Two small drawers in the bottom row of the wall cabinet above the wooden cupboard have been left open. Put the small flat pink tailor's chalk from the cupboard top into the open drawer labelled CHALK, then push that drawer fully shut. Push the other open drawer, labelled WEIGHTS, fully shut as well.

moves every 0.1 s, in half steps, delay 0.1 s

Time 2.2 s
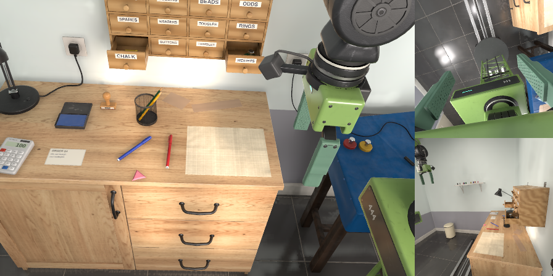C546 R545599342500600500504500600104e618446339

hold
B500500497
B500500488
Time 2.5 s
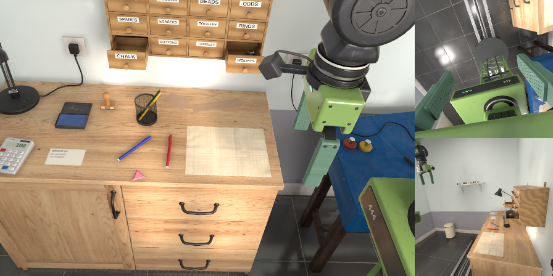C546 R545599342500600500504500600104e618446339

B500500476
B500500463
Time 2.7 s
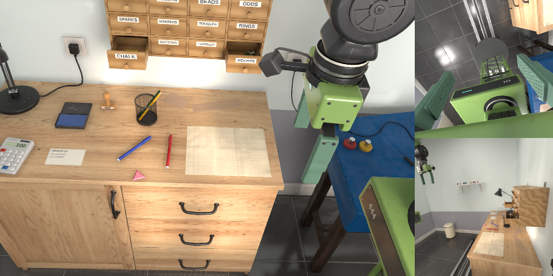C546 R545599344500600500506500600104e618446339

B500500452
B500500442
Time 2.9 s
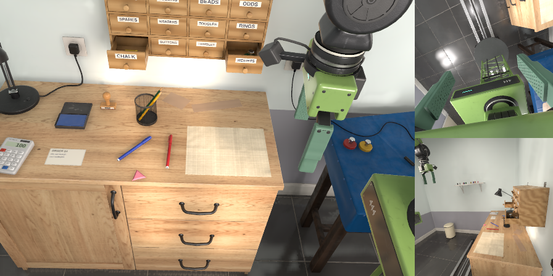C546 R545599350500600500512500599104e618446340

B500500434
B500500428
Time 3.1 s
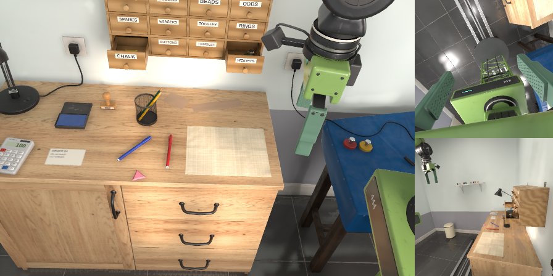C546 R547599358500600500521500598104e618446343

B500500424
B500500422
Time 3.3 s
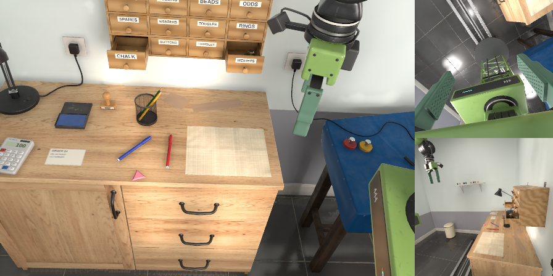C546 R549599369500600500532500595104e619446345

B500500421
B500500423
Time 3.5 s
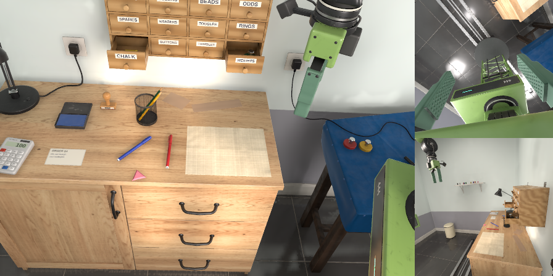C546 R554599380500600500543500590104e620446348

B500500427
B500500432
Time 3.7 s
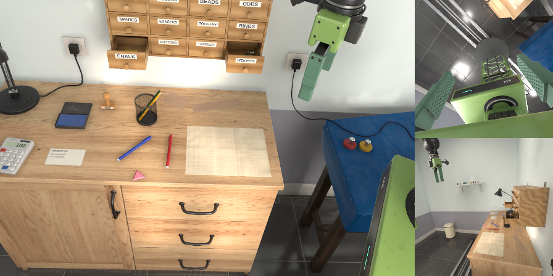C546 R559599390500600500553500585104e621446351

B500500439
B500500449
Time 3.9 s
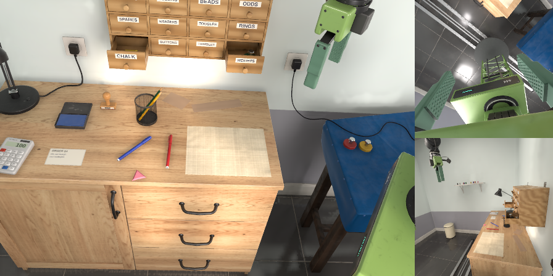C546 R564599398500600500561500579104e622446353

B500500460
B500500471
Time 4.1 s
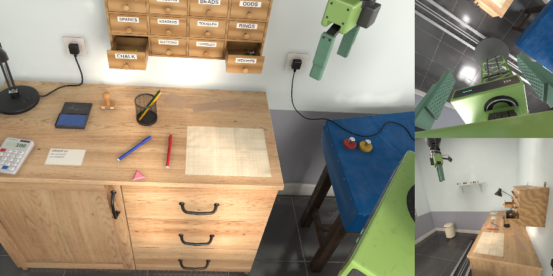C546 R569599404500600500566500575104e624446355

B500500483
hold
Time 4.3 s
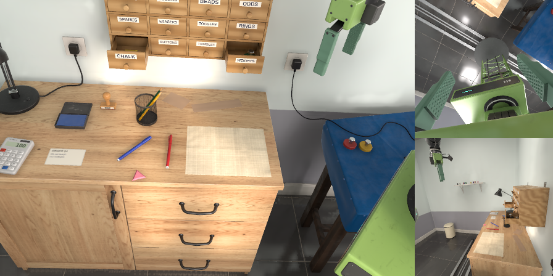C546 R571599406500600500569500572104e624446356

hold
hold
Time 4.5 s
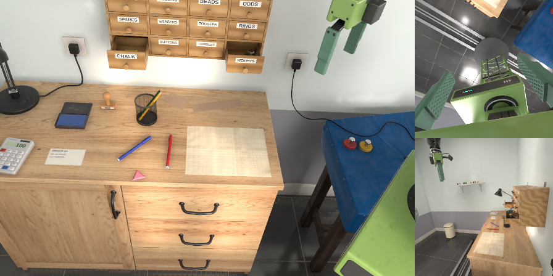C546 R572599407500600500570500572104e625446356

hold
R486512502500504500500
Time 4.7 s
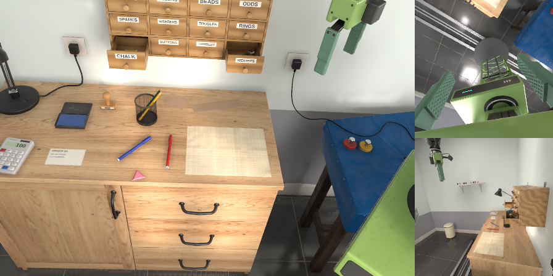C546 R572599407500600500570500572104e624446356

R471528507500508500500
R448548514500512500500
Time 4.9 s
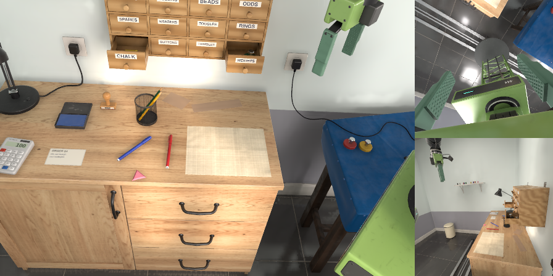C546 R570601407500600500571500571104e623447357

R432560516500516500500
R424568517500518500500
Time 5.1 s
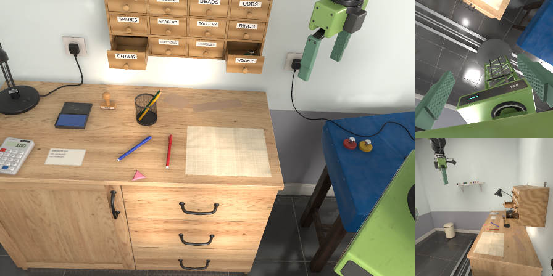C546 R564606408500600500574500567104e616447363

R419572516500520500500
R419574516501520502500
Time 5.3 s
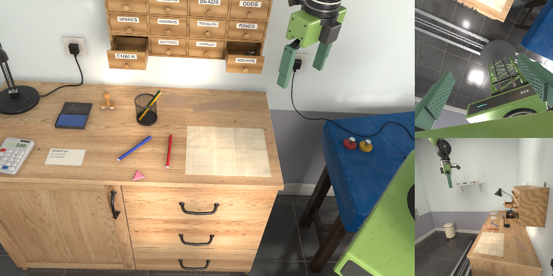C546 R556614410501600500579500562104e604450371

R420574518501520502500
R420572518501520502500
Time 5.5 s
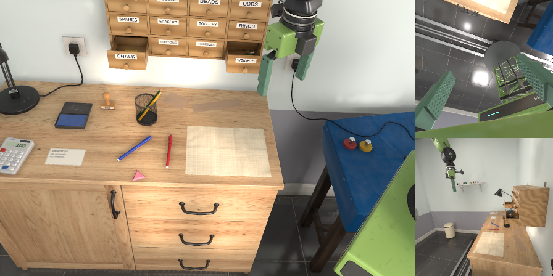C546 R547622412500600500583500555104e591454379

R418572518500520500500
R418572518500520500500
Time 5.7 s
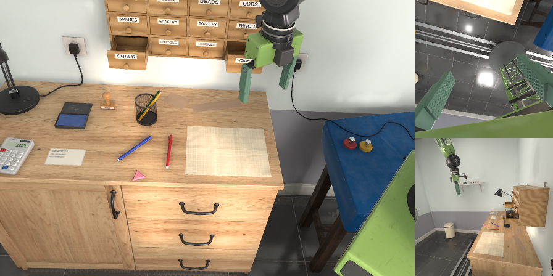C546 R538629414501600500587500549104e579459386

R420574518501520502500
R420574518501518502500
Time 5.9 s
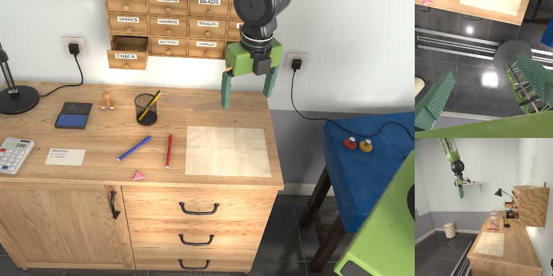C546 R530637416501600500591499542104e567465391

R420572518501518502500
R420574518501520502500
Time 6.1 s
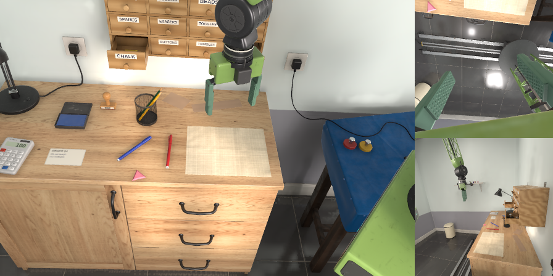C546 R521645417501600500593499536104e556471396

R422574517501520502500
R422574519501520502500
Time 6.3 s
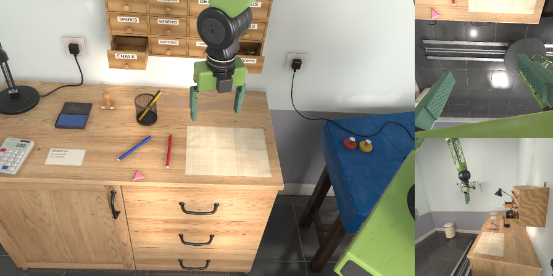C546 R513653419500600500596500529104e546478400

R422576519500518500500
R424578518500518500500
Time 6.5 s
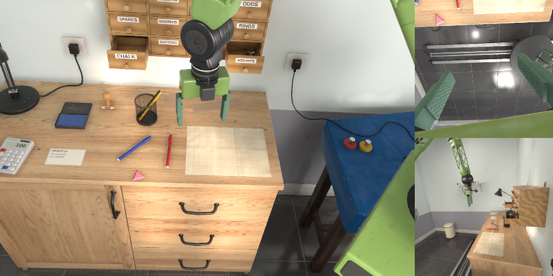C546 R504661421500600500598500522104e537486403

R424580518501518502500
R429580519501518502500
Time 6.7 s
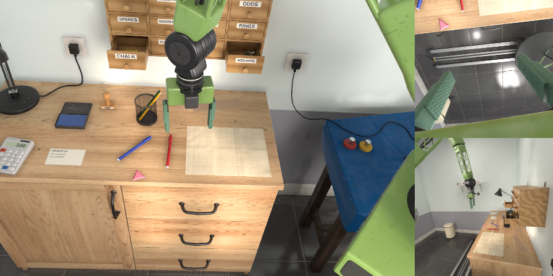C546 R496670423501600500599499515104e528494406

R429580521501518502460
R431582521501518502460
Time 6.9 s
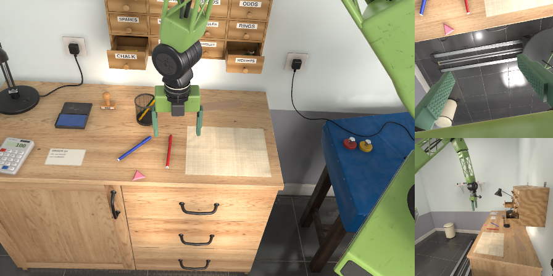C546 R489678425501600500600499509104e520502409

R433582520501516502460
R439580518501514502462
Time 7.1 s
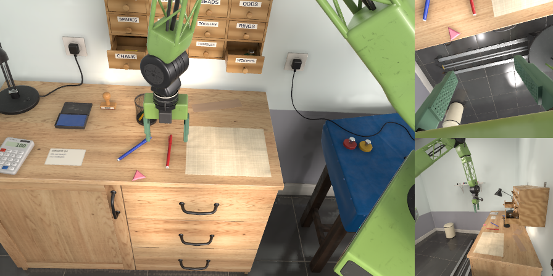C546 R481687427500600500600500502087e513511411

R443580519501514502500
R447580520500512500500
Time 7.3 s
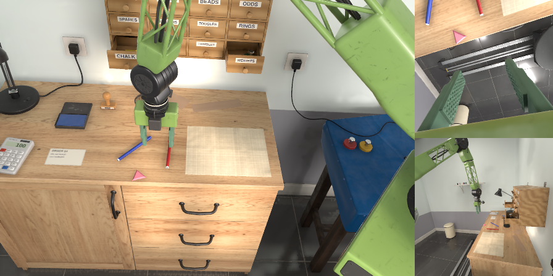C546 R475696429500600500600500497058e506520413

R449582519500512500500
R454584520501512502500
